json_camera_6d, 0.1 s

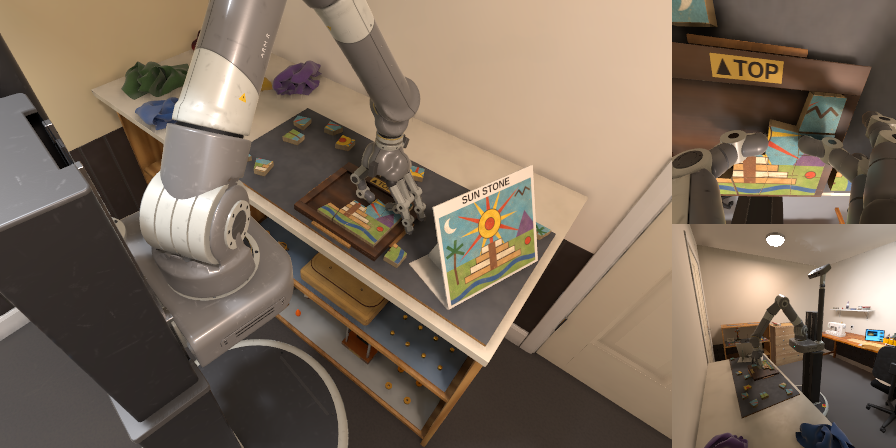R 110 -48 1029, -4 74 67, 80 42 -42, 33, tips 0 -30 158, 30 103 172, 0 26 160, -30 102 172. Base. Camera 1570, 3 -67 -74
{"arm": {"position": [0.110, -0.048, 1.029], "rotation": [0.594, -0.521, 0.613, 0.803, 0.420, -0.422], "gripper": 0.033, "thumb": [0.000, -0.030, 0.158], "index": [0.030, 0.103, 0.172], "middle": [0.000, 0.026, 0.160], "ring": [-0.030, 0.102, 0.172]}, "base": [0.000, 0.000, 0.000]}

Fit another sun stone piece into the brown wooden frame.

{"arm": {"position": [0.111, -0.049, 1.029], "rotation": [0.595, -0.521, 0.612, 0.803, 0.420, -0.422], "gripper": 0.039, "thumb": [0.000, -0.033, 0.158], "index": [0.030, 0.102, 0.173], "middle": [0.000, 0.029, 0.160], "ring": [-0.030, 0.101, 0.173]}, "base": [0.000, 0.000, -0.001]}
